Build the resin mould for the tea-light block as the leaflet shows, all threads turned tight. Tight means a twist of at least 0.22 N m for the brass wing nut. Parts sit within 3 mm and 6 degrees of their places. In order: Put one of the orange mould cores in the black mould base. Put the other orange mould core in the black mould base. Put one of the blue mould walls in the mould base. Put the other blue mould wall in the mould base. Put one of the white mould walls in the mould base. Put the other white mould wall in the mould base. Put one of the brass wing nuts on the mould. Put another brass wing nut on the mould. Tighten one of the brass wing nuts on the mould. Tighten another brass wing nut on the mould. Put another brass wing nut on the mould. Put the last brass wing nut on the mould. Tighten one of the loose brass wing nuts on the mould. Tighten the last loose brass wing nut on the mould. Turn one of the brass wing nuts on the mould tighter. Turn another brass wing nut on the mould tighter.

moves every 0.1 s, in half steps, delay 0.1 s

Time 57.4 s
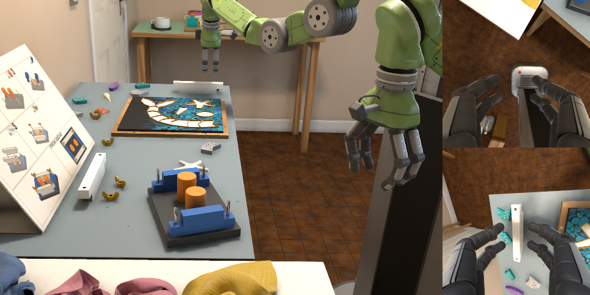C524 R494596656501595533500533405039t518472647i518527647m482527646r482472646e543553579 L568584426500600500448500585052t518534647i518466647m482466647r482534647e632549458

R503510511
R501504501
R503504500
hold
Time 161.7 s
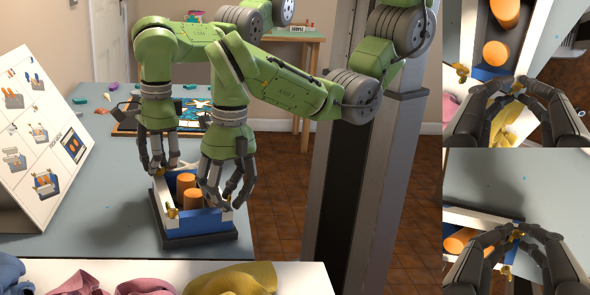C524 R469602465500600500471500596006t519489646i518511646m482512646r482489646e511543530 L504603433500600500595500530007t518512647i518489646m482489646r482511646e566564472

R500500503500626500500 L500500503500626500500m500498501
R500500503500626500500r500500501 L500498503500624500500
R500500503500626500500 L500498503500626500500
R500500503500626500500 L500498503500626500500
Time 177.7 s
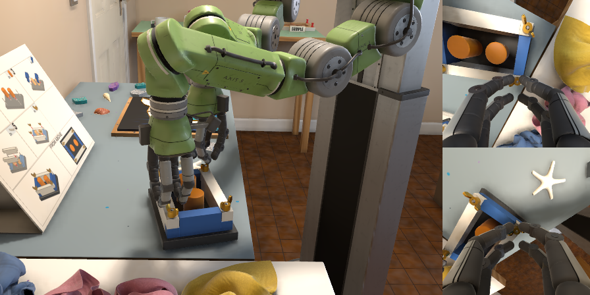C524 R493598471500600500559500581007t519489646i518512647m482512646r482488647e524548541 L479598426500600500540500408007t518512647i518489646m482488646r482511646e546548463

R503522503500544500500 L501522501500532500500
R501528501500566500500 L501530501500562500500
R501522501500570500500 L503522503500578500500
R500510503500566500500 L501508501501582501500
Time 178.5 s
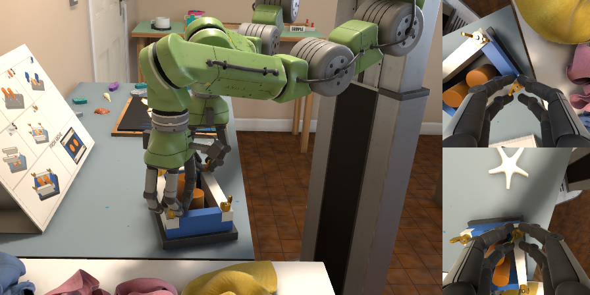C524 R493603471500600500600500509006t519489646i518511647m482512646r482489646e524554541 L480603426500600500456500410004t519508645i518489646m482488646r482511646e547548463

R500504503500582500500 L499506501500582500500
R499504501500566500500 L497506503500566500500t499507503
R499504501500538500500 L499506504500540500500t499509503
Lt498510504m500500501
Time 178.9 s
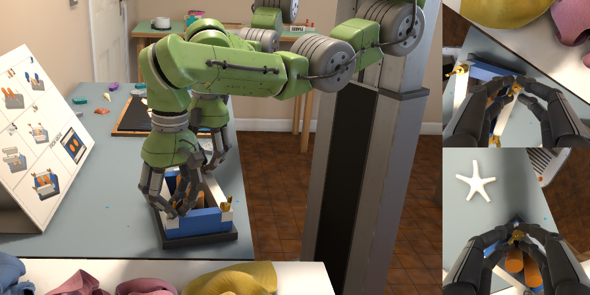C524 R493604471500600500587500452006t519489646i518511646m482512646r482489646e524556540 L480603426500600500414500450002t519507645i518489646m482488646r482511646e547546463

Lt498511504m500500501
hold
R499502501500506500500r500498500 L497504503501496499500t497512504
R500500503500532500500 L497502503500470500500t497513505
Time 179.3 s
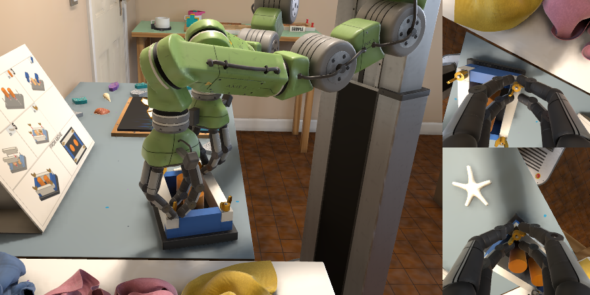C524 R493604471500600500584500446006t519489646i518511646m482512646r482489647e524557540 L480603426500600499411500455003t519508645i518489646m482489647r482511646e547546464

R500500503500562500500r500498501 L497496503500444500500
R499502501499576499500 L497482503500454500500t498512504
R499500501499574499500 L499466501t499505501
R500498503500566500500 L503472503500496500500t501498499
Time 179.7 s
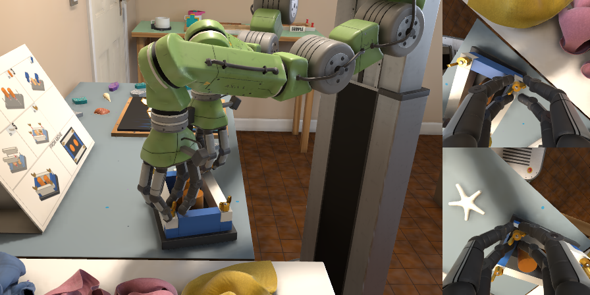C524 R493604471500600500560500420006t519489646i518511646m482512646r482488647e524558540 L479602426500600500426500433015t517520650i518489646m482489647r482511646e547546463

R500500503500554500500 Lt502492497
R501500501500532500500 Lt502492497
R501500501500512500500i500501500 Lt501494498
hold
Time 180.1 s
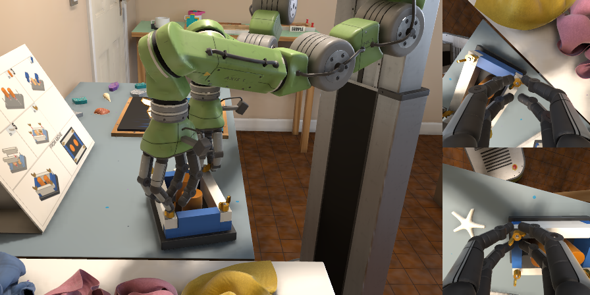C524 R493604471500600500526500403006t519489646i518511646m482512646r482488647e523559540 L479599426500600500427500432009t518514647i518489646m482489647r482511646e547545463

Ri500502501
R500498503500506500500r500499500
R500498503500534500500
R500500500500564500500
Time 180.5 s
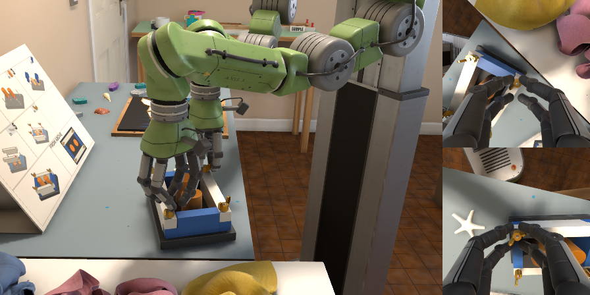C524 R493604471500600500522500402006t519489646i518511647m482512646r482488647e523559540 L479599426500600500427500432007t518512646i518489646m482489647r482511646e547545463

R500500500500576500500r500499500
R500500500500574500500
R499500501500566500500
R499498501500556500500i500503501r500500499
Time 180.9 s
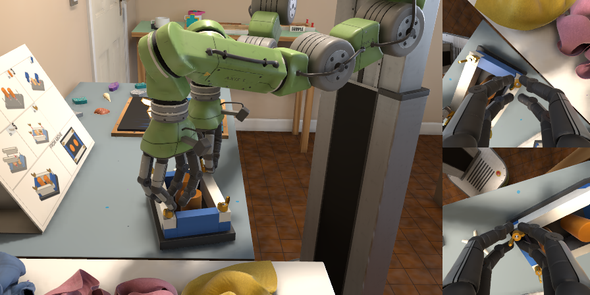C524 R493604471500600500471500404005t519489646i518510646m482512646r482487647e523561540 L480599426500600500427500432007t518512646i518489646m482489647r482511646e547545463

R499498501500534500500
Rr500501499
R500498503i500504501
Ri500505502r500504499
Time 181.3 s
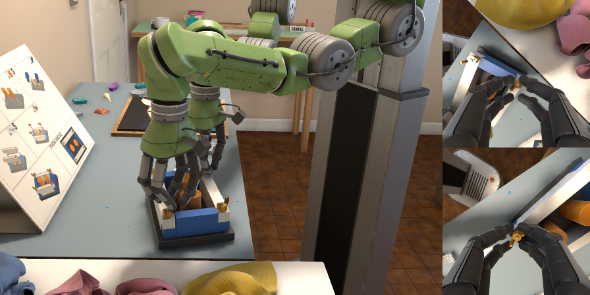C524 R493604471501600500453500412005t519489646i518510646m482512646r482485647e523561539 L480599426500600500427500432007t518512646i518489646m482489647r482511646e547545463

hold
hold
Rr500504498
R500500500501506501500r500505498
R497500500501530501500
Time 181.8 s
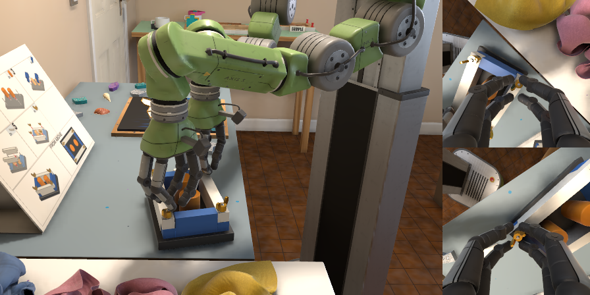C524 R493604471501600500453500412007t519489646i518512647m482512646r482487647e523561540 L479599426500600500427500432007t518512646i518489646m482489647r482511646e547545463

R496500501500556500500i500503501
R496498501500568500500
R494498500501566501500r500505498
R496500501500560500500r500504499
